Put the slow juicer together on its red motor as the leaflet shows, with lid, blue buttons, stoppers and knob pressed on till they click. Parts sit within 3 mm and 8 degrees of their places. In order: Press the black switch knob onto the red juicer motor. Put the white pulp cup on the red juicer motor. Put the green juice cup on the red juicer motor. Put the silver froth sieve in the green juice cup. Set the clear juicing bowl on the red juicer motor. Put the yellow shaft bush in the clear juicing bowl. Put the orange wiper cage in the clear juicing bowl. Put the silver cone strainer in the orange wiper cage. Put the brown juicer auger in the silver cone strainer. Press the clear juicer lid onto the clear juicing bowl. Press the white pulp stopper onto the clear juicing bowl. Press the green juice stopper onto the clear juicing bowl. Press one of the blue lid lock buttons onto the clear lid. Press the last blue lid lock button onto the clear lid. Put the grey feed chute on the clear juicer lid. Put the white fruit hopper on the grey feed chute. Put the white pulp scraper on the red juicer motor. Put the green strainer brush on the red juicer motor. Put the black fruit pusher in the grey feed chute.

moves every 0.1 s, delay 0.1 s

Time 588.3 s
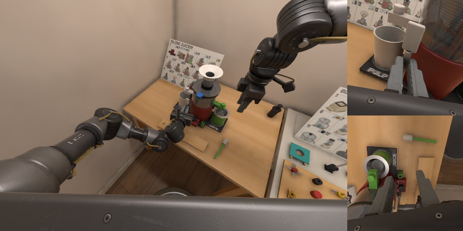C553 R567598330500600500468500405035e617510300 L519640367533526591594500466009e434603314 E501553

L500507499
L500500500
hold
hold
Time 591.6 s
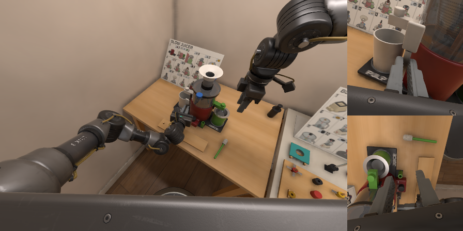C553 R567598330500600500468500405035e617510300 L519640367533519592594499467009e437605313 E501553

L500503500
L500506500
L500508500
L500500500
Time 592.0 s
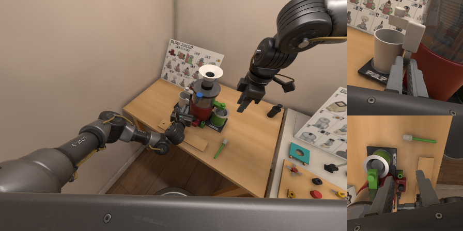C553 R567597330500600500468500405035e617510301 L519640368533518593594499467009e438606313 E501553

hold
hold
hold
hold
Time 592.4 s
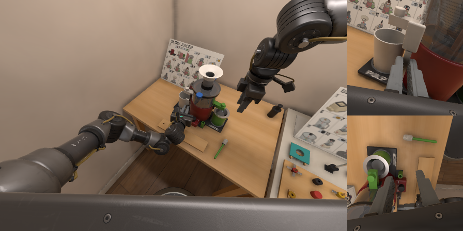C553 R567598330500600500468500405035e617510300 L519640367533519593594499467009e437606312 E501553

hold
hold
L500498499500501500500
hold
L500501500500501500500
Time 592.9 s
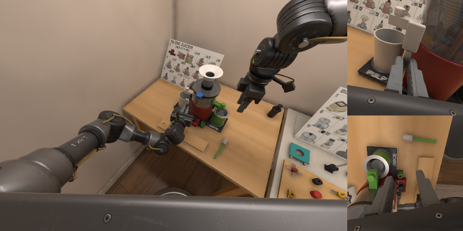C553 R567598330500600500468500405035e617510300 L519640367533519592594499466009e436605313 E501553

L500504500
L499506500
L500508500
L500500500
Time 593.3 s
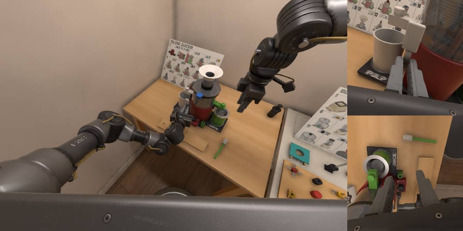C553 R567597330500600500468500405035e617510300 L519640367534518592594499466009e437606313 E501553

hold
hold
hold
hold
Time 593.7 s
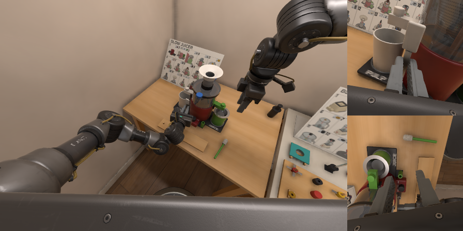C553 R567598330500600500468500405035e617510300 L519640367534519592594499466009e436606312 E501553

hold
L499497500
L500494500
L500492500
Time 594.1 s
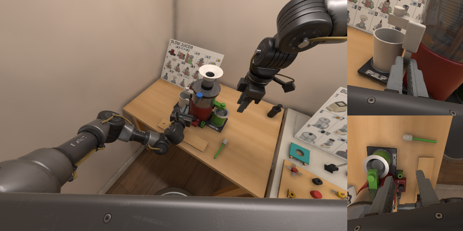C553 R567598330500600500468500405035e617510300 L519640367534519592594499466009e436605313 E501553

L500493500
hold
L500498500
hold
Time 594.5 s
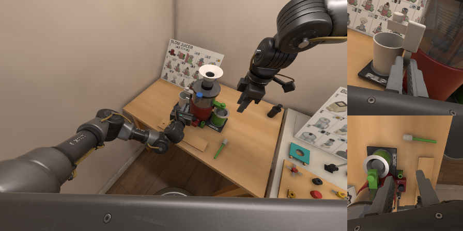C553 R567598330500600500468500405035e617510300 L519637367534519592594499466009e436604313 E501553

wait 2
L500502500
L500504500
L500506500
L500506500
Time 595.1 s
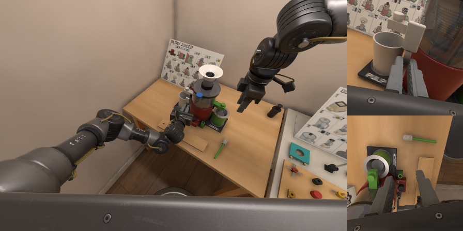C553 R567598330500600500468500405035e617510300 L519638367534519592594499466009e436605313 E501553

L500505500
L500505500
L500505500
L500506500
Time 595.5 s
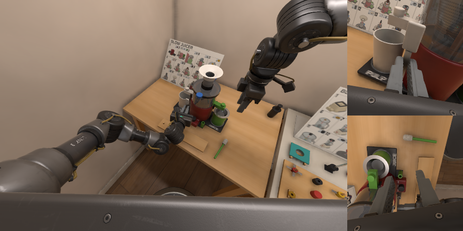C553 R567598330500600500468500405035e617510300 L519640367534519592594499466009e436606312 E501553

L500500500
hold
hold
hold
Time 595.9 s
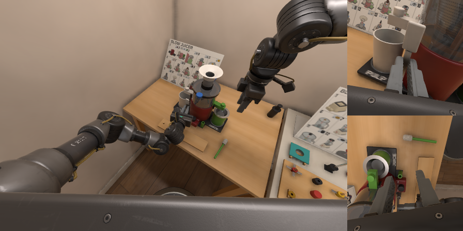C553 R567598330500600500468500405035e617510300 L519640367534519592594499466009e436606312 E501553

hold
hold
hold
L500498499
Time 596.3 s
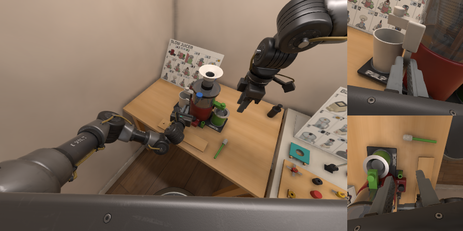C553 R567598330500600500468500405035e617510300 L519640367534519592594499466009e436606312 E501553

L500498498500499500500
L500501499
L500504499
L500505500
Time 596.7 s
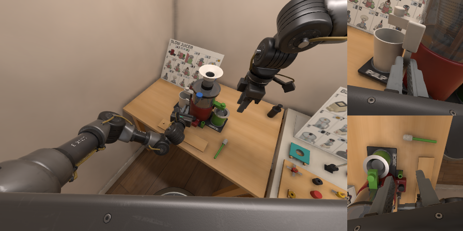C553 R567598330500600500468500405035e617510300 L519640367533519593594499467009e437606312 E501553

L500507499
L500500500
hold
hold
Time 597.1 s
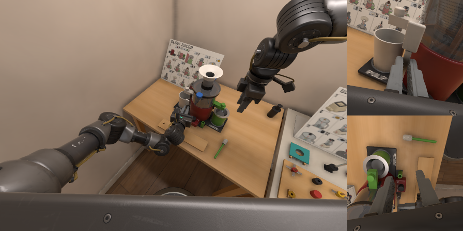C553 R567598330500600500468500405035e617510300 L519640367533519593594499467009e437606312 E501553

hold
hold
hold
hold
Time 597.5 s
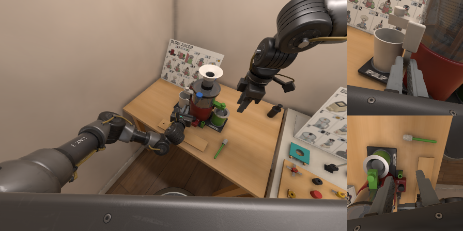C553 R567597330500600500468500405035e617510300 L519640367533519592594499467009e437606312 E501553

L500499501501499500500
L500499501502499499500
L500498501502499499500
L500499501502499499500
L500499502502498499500
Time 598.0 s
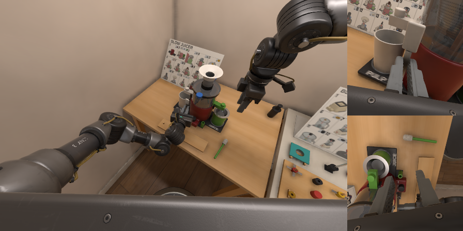C553 R567598330500600500468500405035e617510300 L519640367532517593595499468009e438607311 E501553

L500501501502498499500
L500502501
L500505500
L500506500
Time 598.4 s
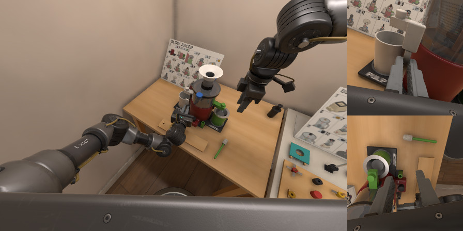C553 R567598330500600500468500405035e617510300 L519640368530514594595498470009e440608310 E501553

L500500500
hold
hold
hold
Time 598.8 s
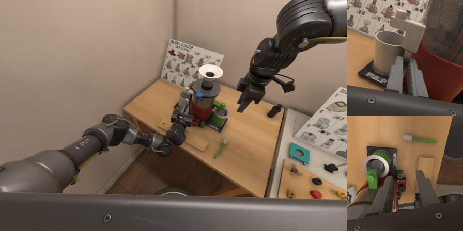C553 R567598330500600500468500405035e617510300 L519640368530515594595498470009e440608310 E501553

hold
hold
hold
L500499499500501500500
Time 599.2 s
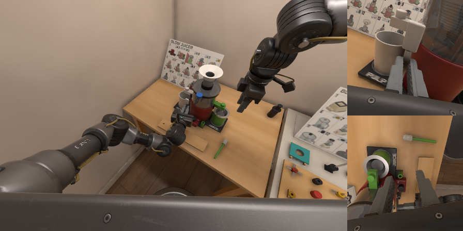C553 R567598330500600500468500405035e617510300 L519640368530515594595498470009e440608310 E501553

L500498499
L501498499500502500500
L501499499500502499500
L501501499501502499500
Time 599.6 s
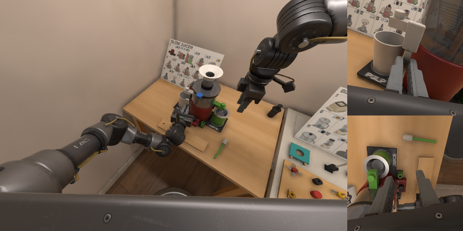C553 R567598330500600500468500405035e617510300 L519640367532515593595498467009e438608311 E501553

L500504499
L500506500
L500507500
L500500500
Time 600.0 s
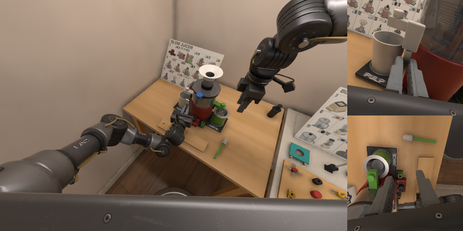C553 R567597330500600500468500405035e617510301 L520640368533512593594498467009e439609311 E501553

hold
hold
hold
hold
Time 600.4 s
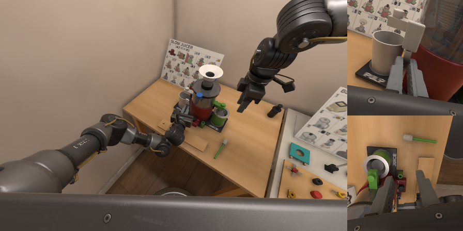C553 R567598330500600500468500405035e617510300 L519640367533514593594498467009e438608310 E501553

hold
L500497500
L500494500
L500492500
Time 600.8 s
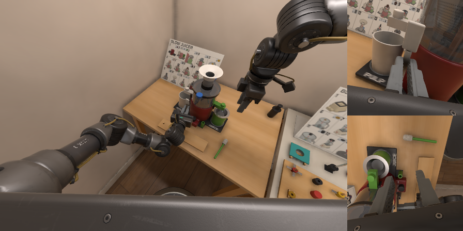C553 R567598330500600500468500405035e617510300 L519639367533514593594498467009e438608311 E501553

L500493500
hold
L499498500
hold
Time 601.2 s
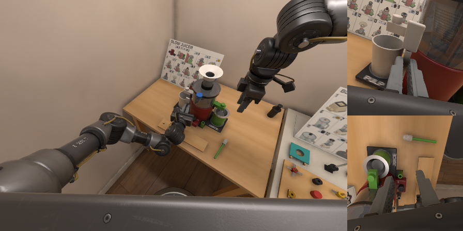C553 R567598330500600500468500405035e617510300 L519637367533514593594498467009e438607311 E501553

L500500500
hold
L500501499499500501500
L499502499498500501500
L499502500497500502500
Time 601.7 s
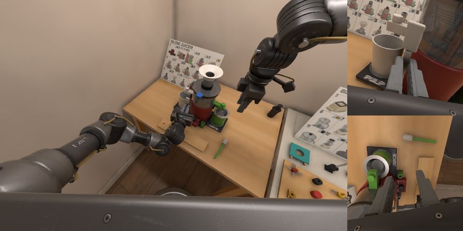C553 R567598330500600500468500405035e617510300 L519638367533515593594498467009e437607312 E501553

L499503500497500502500
L499503499497500502500
L499503499497500501500
L500502500498500501500
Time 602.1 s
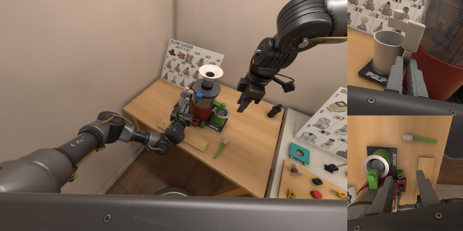C553 R567598330500600500468500405035e617510300 L519639367533520592594499467009e436606312 E501553

L500501500
hold
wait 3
L500502500
L500505500
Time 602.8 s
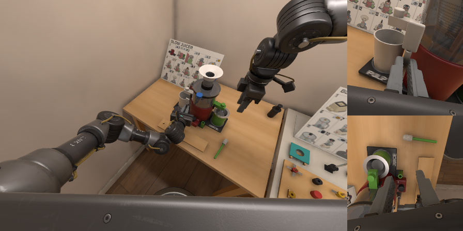C553 R567598330500600500468500405035e617510300 L519639367533521592594500467009e436606312 E501553

L500506500
L500505500
L500505500
L500505499
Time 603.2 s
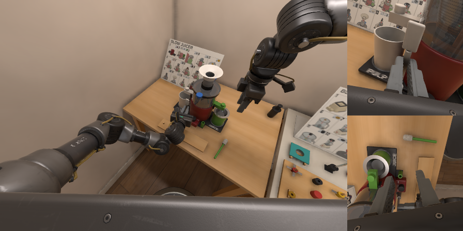C553 R567598330500600500468500405035e617510300 L519642367533521592594500467009e436607311 E501553

L500506499
L500506500
L500505500
L500505500
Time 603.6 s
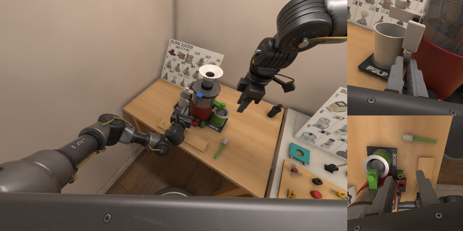C553 R567598330500600500468500405035e617510300 L519644367532521592594500467009e436608310 E501553

L500505500
L500506500
L500505500
L500505499
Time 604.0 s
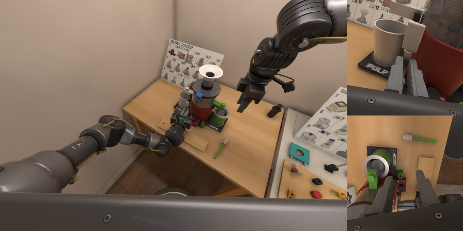C553 R567598330500600500468500405035e617510300 L519646367533521592594500467009e437610309 E501553

L500505500
L500506500
L500505500
L500505499
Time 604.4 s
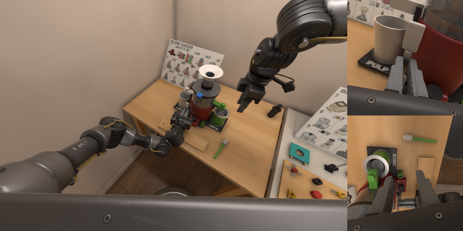C553 R567598330500600500468500405035e617510300 L519649367533521592594500467009e437611308 E501553

L500505500
L500505500
L500503500
hold
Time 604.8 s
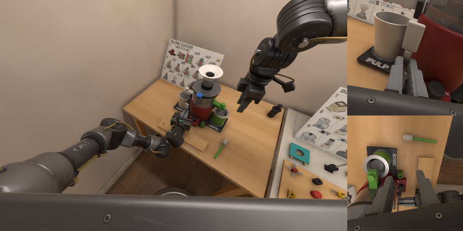C553 R567598330500600500468500405035e617510300 L519650367533521592594500467009e438612308 E501553

hold
L499501500500500500514
hold
hold
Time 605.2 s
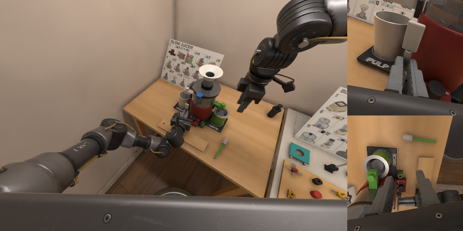C553 R567598330500600500468500405035e617510300 L519651367533520592594500467017e438612308 E501553

hold
hold
hold
hold
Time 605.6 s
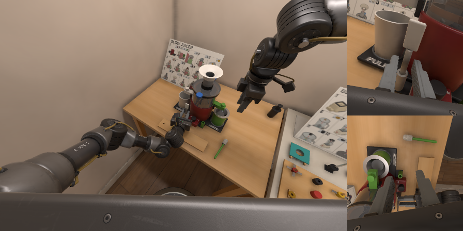C553 R567598330500600500468500405035e617510300 L519651367533521592594500467023e437612308 E501553

L500500500
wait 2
R500506498499506498500 L496498487
R501512496499512497500 L491497476499499500500
R501517495498516495500e489502509 L483495475e487511490
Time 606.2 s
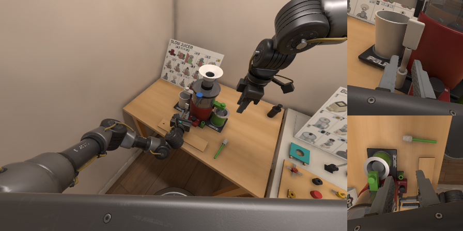C553 R567600329502600499461500408035e616511301 L517650362532521592594500467023e437613307 E501553

R501518495498517495500e485498509 L476491484498498501537e478513488
R500518495497518495500e485501510 L465486500497497501500e468502497
R500518494497518495500e489507511 L458482515495496501500
R501519494496519495500 L454480524494495502500
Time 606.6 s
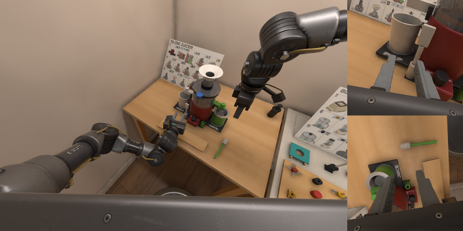C553 R567607327508599494439500421035e611512306 L504645361529526592596499471045e425613306 E501553

R501519495496518496500 L454480524494495502500
R500518494496518496500 L454480523494495502500
R500518493496518496500 L456480521494495501500
R500518493496518497500 L461482519495496501500
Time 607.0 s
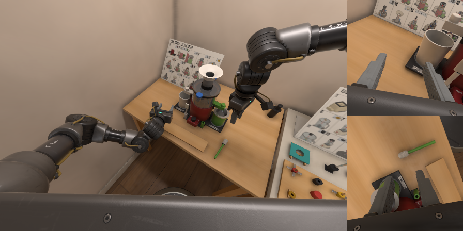C553 R567615324511598485421500439035e608518310 L486637371521535591597500478060e406602309 E501553

R500519494496518497500 L469486515496497501500
R500519494495518497500 L478490511497498501500
R500519494495518498500 L486493507497498500500
R500518494495518498500 L493497504
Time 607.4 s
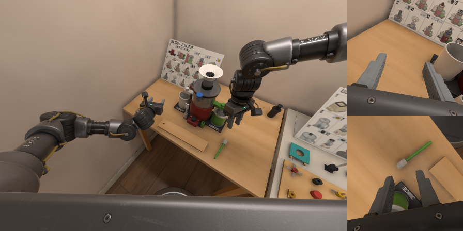C553 R567623322510596476408500462035e607525313 L476632376517539590598500481060e395598307 E501553

R500518494495518498500
R499518494494519499500e502516503
R498518493494518499500
R498518494495518499500
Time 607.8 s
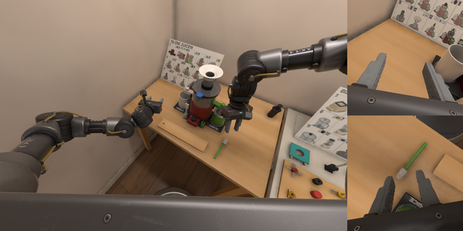C553 R567630319504594466401500487035e608532315 L475632376517540590598499482060e395598307 E501553

R498518494495518500500
R498518494494519501500
R498518494494518501500
R498518495495518501500
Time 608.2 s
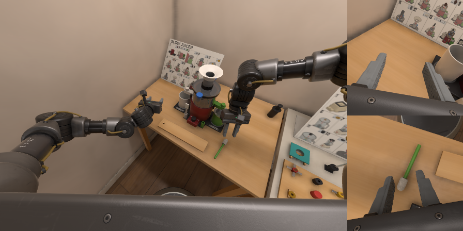C553 R566638317494591458401500513035e611541314 L475632376517540590598499482060e394598307 E501553

R498518495495518501500
R498518495495518502500
R498519494495518502500
R497518495495518502500
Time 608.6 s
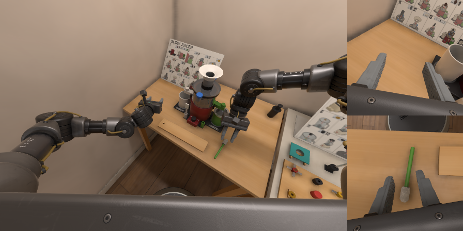C553 R565646315481587455408500538035e617550311 L475632376517540590598499482060e395598307 E501553

R497517495495518503500
R497516496496517503500
R498514497496514503500
R498511498497511502500
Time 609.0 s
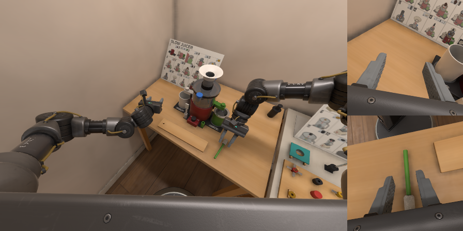C553 R564652313467583455419500559035e622558307 L475632376517540590598499482060e394598307 E501553

R499507499498508501500
R499503499
hold
hold
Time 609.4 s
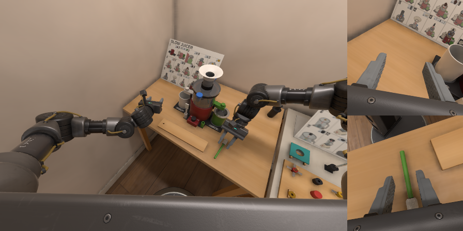C553 R564654313464582456423500564035e624560306 L475632376517540590598499482060e395598307 E501553

R500500500
hold
R501505500
R502514501
R503520501500500501500e496510501
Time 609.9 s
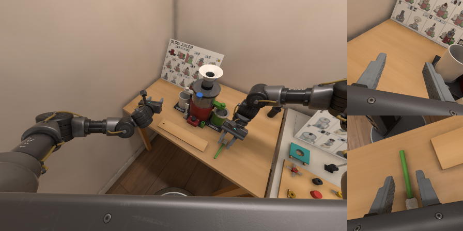C553 R564657313464582456423500564035e623562306 L475632376517540590598499482060e395598307 E501553

R502520501e495509502
R501517501
R500515500
R500511500501501500465
